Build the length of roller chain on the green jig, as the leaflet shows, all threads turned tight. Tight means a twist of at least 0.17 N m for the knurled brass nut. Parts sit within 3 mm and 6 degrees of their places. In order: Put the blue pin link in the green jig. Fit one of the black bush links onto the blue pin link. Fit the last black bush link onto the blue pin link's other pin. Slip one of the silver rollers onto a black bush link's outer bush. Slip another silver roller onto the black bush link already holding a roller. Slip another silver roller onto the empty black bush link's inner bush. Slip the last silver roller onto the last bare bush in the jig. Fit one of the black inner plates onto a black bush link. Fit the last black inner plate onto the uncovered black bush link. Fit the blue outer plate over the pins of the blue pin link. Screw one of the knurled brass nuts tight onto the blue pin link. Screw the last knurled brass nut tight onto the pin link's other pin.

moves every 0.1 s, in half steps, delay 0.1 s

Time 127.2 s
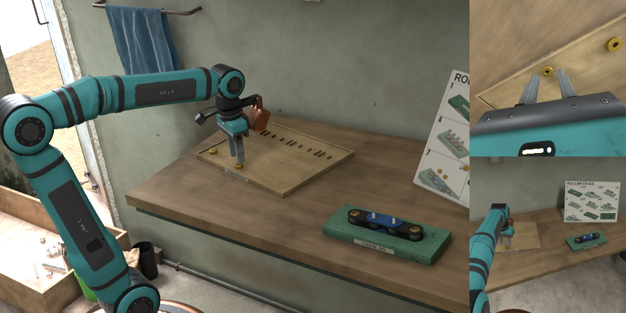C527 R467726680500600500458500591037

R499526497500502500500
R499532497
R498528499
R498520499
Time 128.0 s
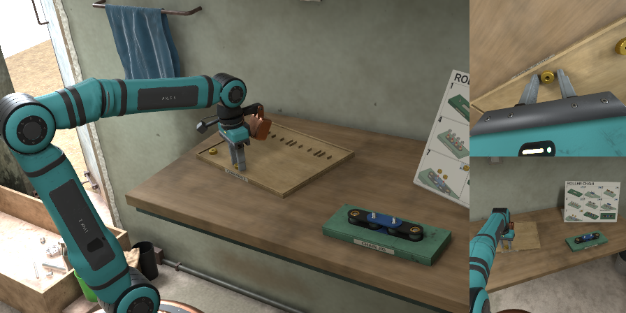C527 R467732680500600500459500591037

hold
hold
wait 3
R499488497
R500478496
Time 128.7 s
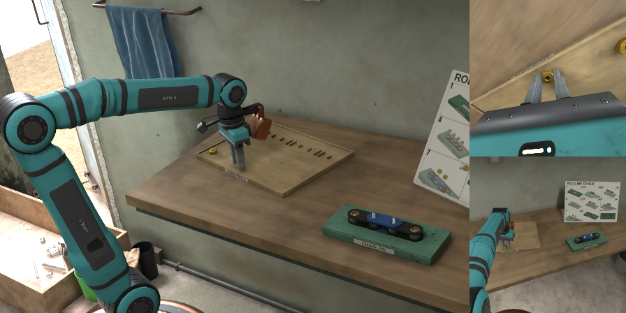C527 R468732680500600500459500591023

R506462487500496500500
R517452477500490500500
R538450454500478500500
R558454432500468500500
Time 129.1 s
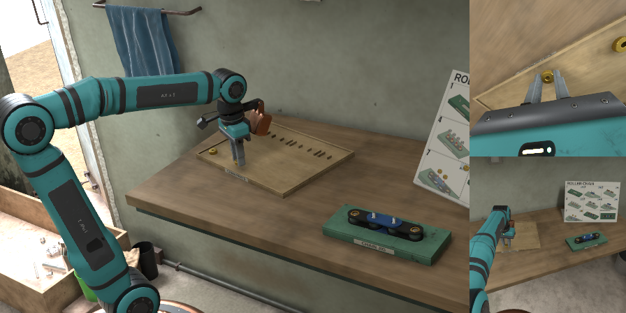C527 R469727678500600500457500590023

R574462412500460500500
R582466402500456500500
R585470395498452499500
R586472395498452499500
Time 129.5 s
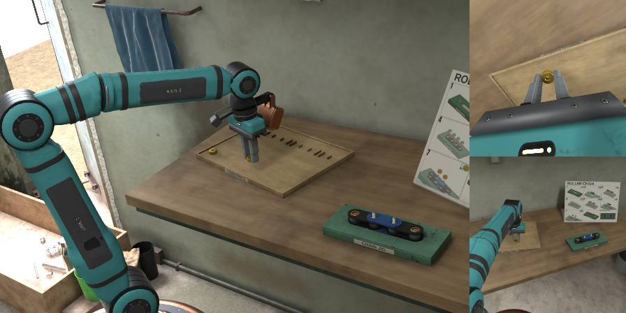C527 R479721666499600501440499580023

R588476394498452499500
R588478393499452499500
R587480393499450499500
R587482393499450498500
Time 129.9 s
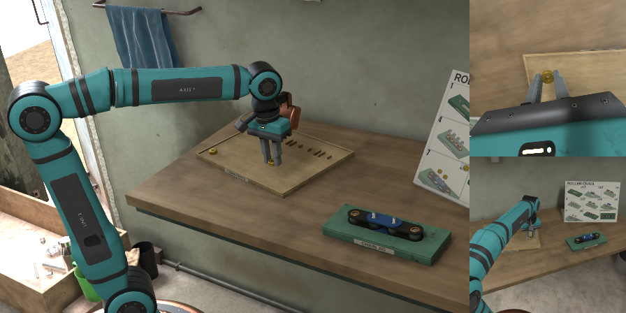C527 R494717649500600501421499561023

R588484394499450498500
R589486393497452499500
R589488394497452499500
R589490392498452501500
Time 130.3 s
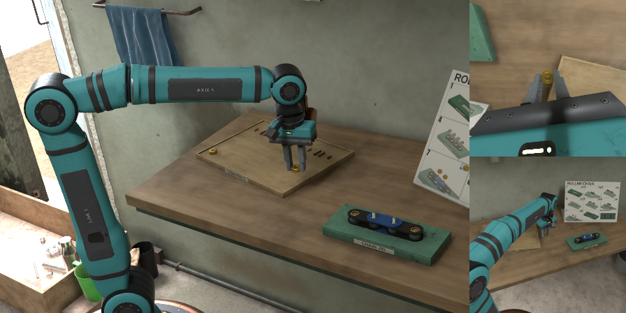C527 R509714632500600501407500536023

R590492394500450500500
R590494394500450500500
R588496394500452498500
R587498394498452498500
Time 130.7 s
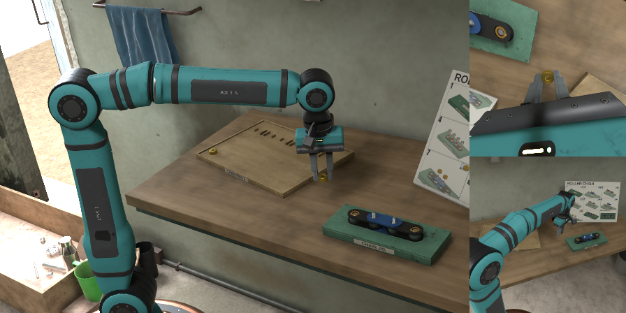C527 R524713615500600501400499509023

R588500394498452498500
R587502394498452500500
R589504395498452500500
R586506398498452500500
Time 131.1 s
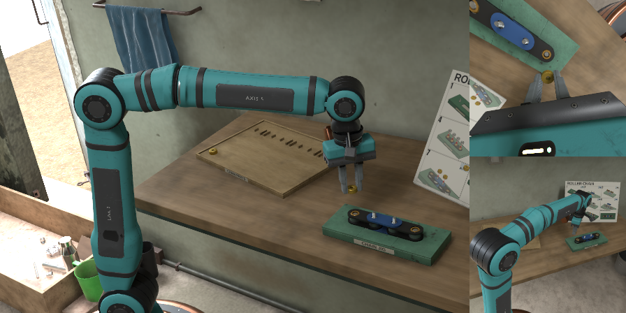C527 R537713599500600501401500485023

R580510405498456499500
R568516415500460500500
R548516440500472500500
R530516461501482498500
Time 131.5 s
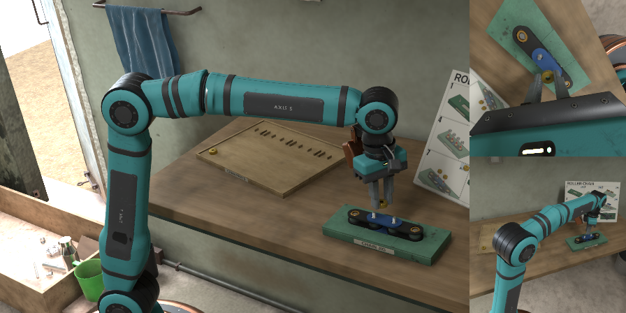C527 R551715583500600500409500459023

R513508484499492497500
hold
hold
hold
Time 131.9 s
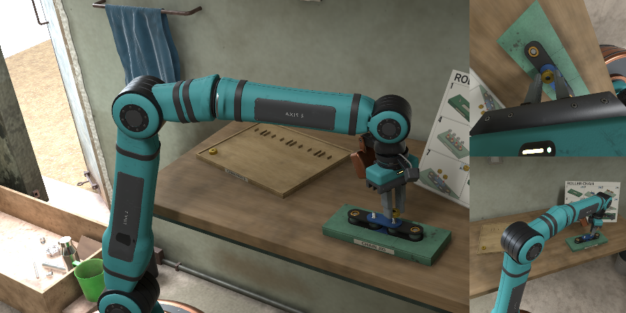C527 R556717576500600500413500450023

hold
hold
R496496500
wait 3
R497500501
R497504501
R497506501
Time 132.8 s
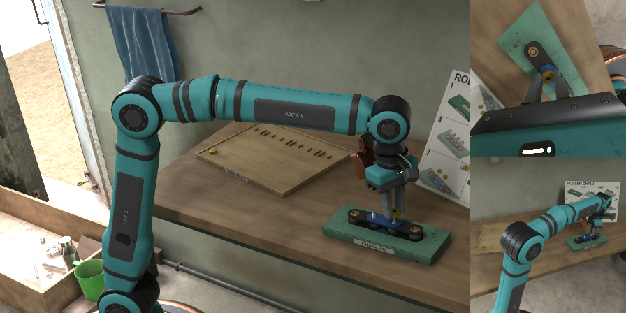C527 R556718576500600500413500450023

R497510501
R497512501
R497512501
R497510501500506500500
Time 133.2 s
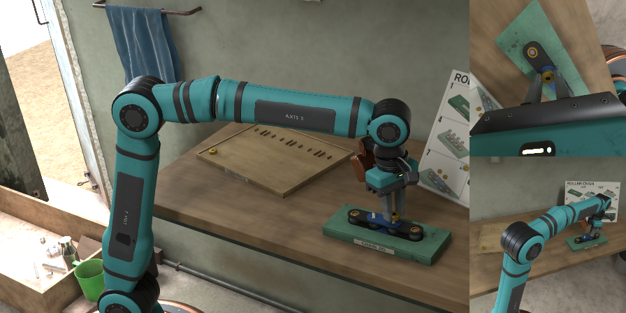C527 R556720576500600500413500450023

R497506501500544500500
R497502501500588500500
R497500501500622500500
R497500501500636500500
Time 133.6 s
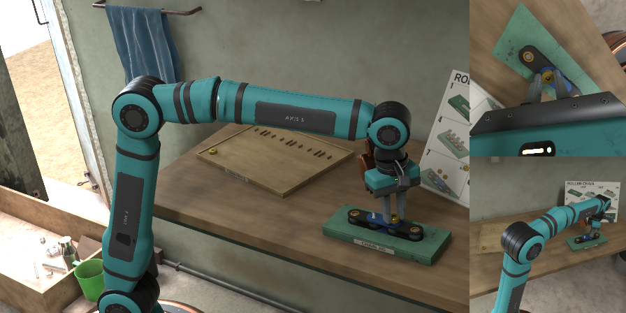C527 R556721576500600500405500468023

R496500499500640500500
R496500500500642500500
R496500501500642500500
R496500502500642500500
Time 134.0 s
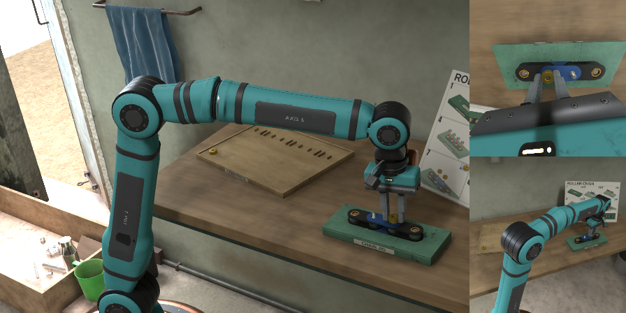C527 R556721576500600500415500553023

R496500501500640500500
R496500502500640500500
R497500501500640500500
R497500501500642500500
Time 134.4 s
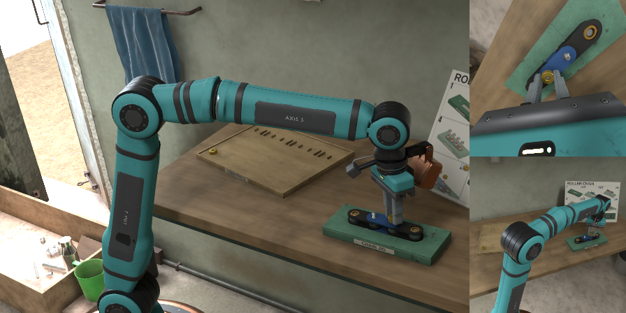C527 R556721576500600500479500598023

R498500502500642500500
R498500500500642500500
R496500501500642500500
R498500501500642500500
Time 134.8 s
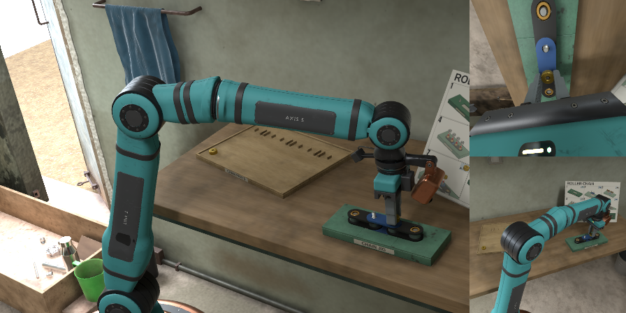C527 R556721576500600500556500583023

R498500501500642500500
R499500502500640500500
R497500501500640500500
R498500501500640500500
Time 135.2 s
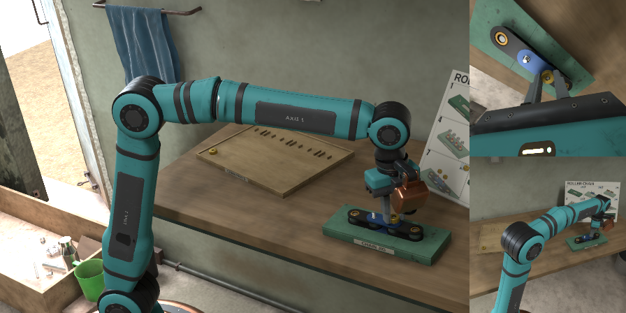C527 R556721576500600500596500526023

R498500502500642500500
R498500500500642500500
R498500501500642500500
R498500501500642500500
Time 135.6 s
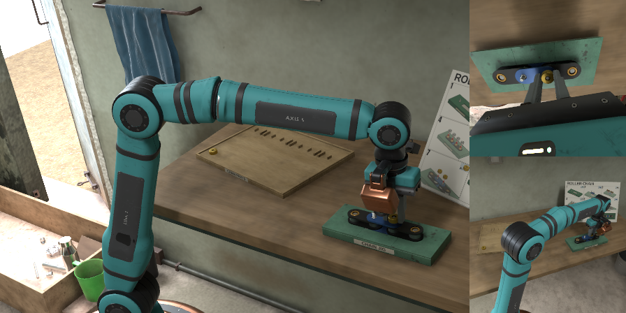C527 R556721576500600500580500441023

R499500501500642500500
R497500500500634500500
R497500501500596500500
R498500500500552500500
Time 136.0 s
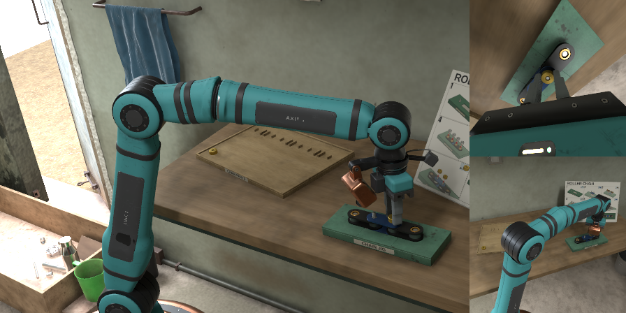C527 R556721576500600500515500401023

hold
hold
hold
hold
R498500500500500500510
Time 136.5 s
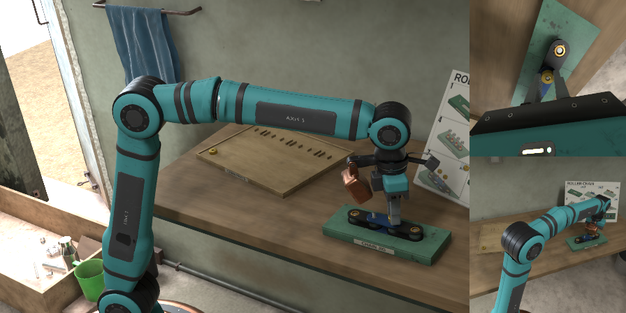C527 R556721576500600500500500400023

R498500500500500500508
hold
hold
R496496502500476498500
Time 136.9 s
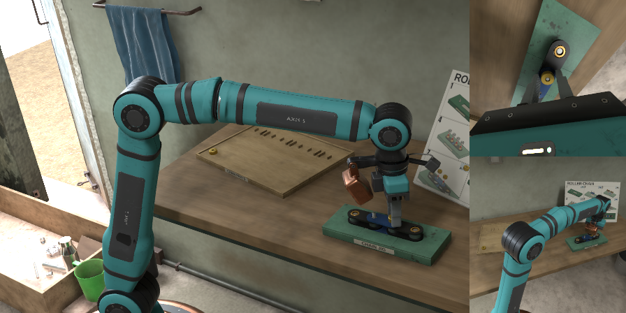C527 R556722576500600500500500400031

R496496500500432498500
R496496500500390500500
R498496500500366500500
R498498501500358500500
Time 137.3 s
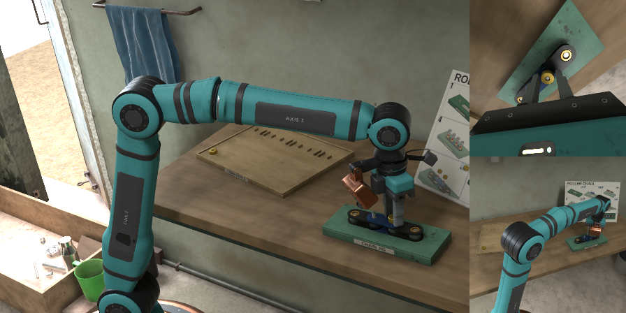C527 R556722576500600500538500408031

R497498501500356500500
R497496500500356500500
R497496500500356500500
R498496501500356500500
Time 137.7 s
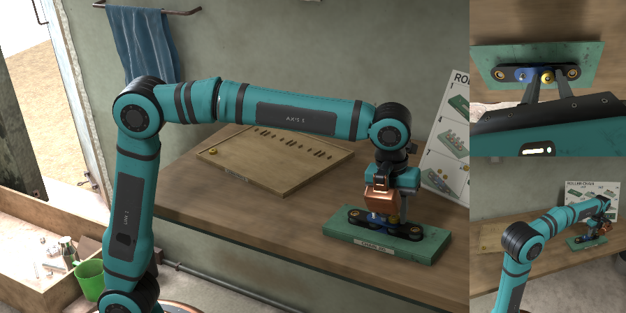C527 R556722576500600500594500465031

R498498501499356498500
R498498500500356498500
R496498499500356498500
R496496500500356500500
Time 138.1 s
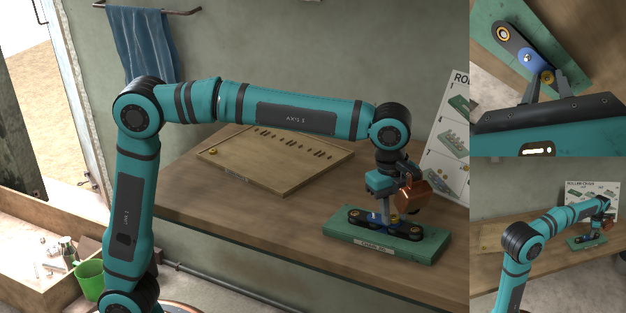C527 R556722576500600500589500545031

R497496501500356500500
R497496500500356500500
R498498501500356500500
R498498501502356499500
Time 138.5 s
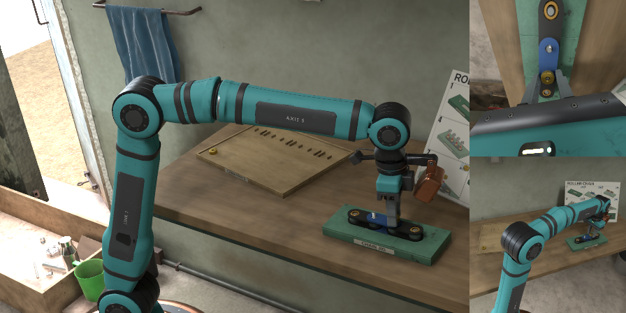C527 R556722576500600500528500596031

R498498500502356500500
R496496500502356500500
R496496499500356500500
R497496501500356500500
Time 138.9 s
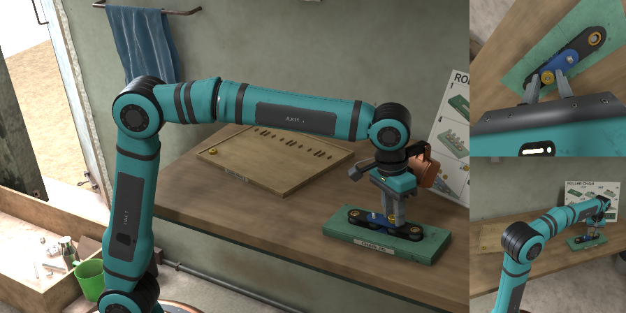C527 R556722576500600500449500586031

R497498500500356500500
R497498500500356500500
R497498499500356500500
R498496501500356500500
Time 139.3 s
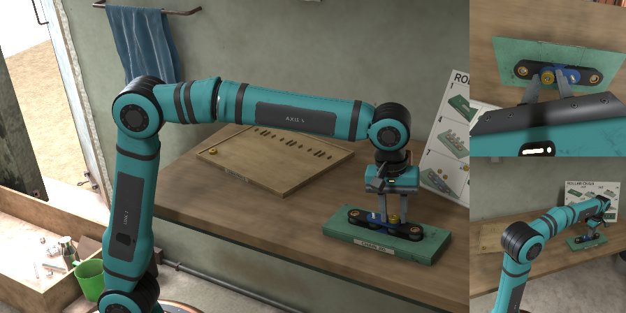C527 R556722576500600500402500521031

R498496500500358500500
R498498500500358500500
R498498499500356500500
R497498501500380500500
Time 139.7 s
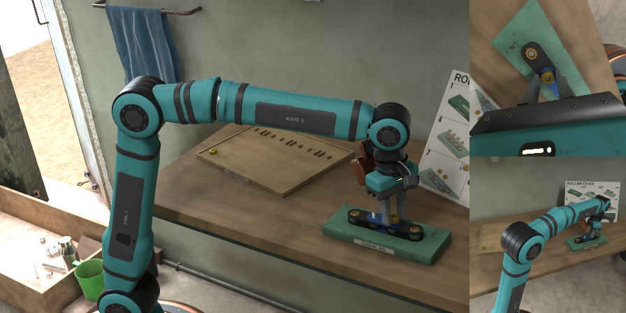C527 R556722576500600500418500443031

R497496500500424500500
hold
hold
R498498501500498500469
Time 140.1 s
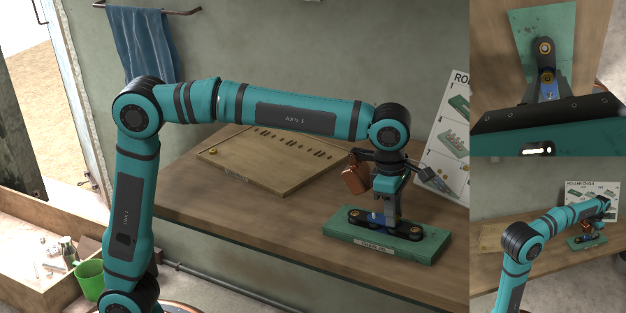C527 R556722576500600500450500413031

R498498501
hold
hold
R498498501500526500500
R498498501500568500500
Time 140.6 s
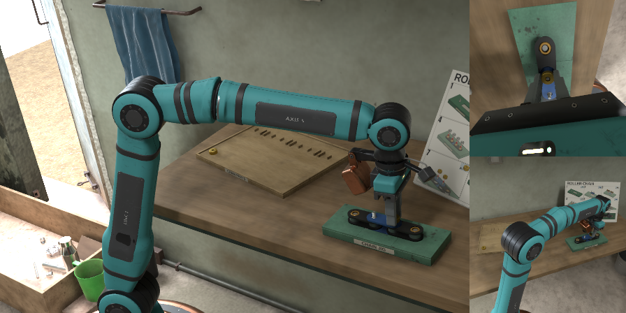C527 R556722576500600500450500413023

R498498501500610500500
R497498500500634500500
R497498500500642500500
R497498501500644500500
